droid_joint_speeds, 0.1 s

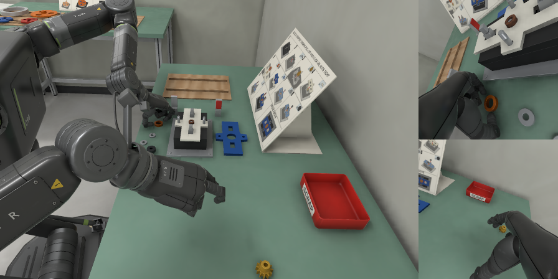R joints 37 95 -15 124 84 -61 60, 435 -351 159, 12 35 -93, 96 -28 2, 96, tips 15 -12 123, 24 105 124, 6 106 125, -10 40 66, -21 39 60. L joints 111 25 -116 125 61 -93 122, 418 116 -3, -5 13 -99, -93 -37 0, 24, tips 16 -20 107, 16 -74 107, 6 -44 74, -10 -40 66, -21 -39 60. Torso joints 213. Base. Camera 378 -688 557, 22 76 -62, 97 -24 4

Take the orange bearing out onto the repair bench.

[1.31, -0.67, -1.50, 0.12, -0.55, 0.04, 0.67, 0.00, 0.000, 0.000, 0.000, 0.000, 0.000, 0.000, 0.000, 0.000, 0.000, 0.000, 0.000, 0.000, 0.000, 0.000, 0.000, -0.03, -0.01, -0.03, -0.02, -0.03, 0.02, 0.01, 0.75, 0.000, 0.000, 0.000, 0.000, 0.000, 0.000, 0.000, 0.000, 0.000, 0.000, 0.000, 0.000, 0.000, 0.000, 0.000, 0.011, 0.000, 0.000, 0.00]
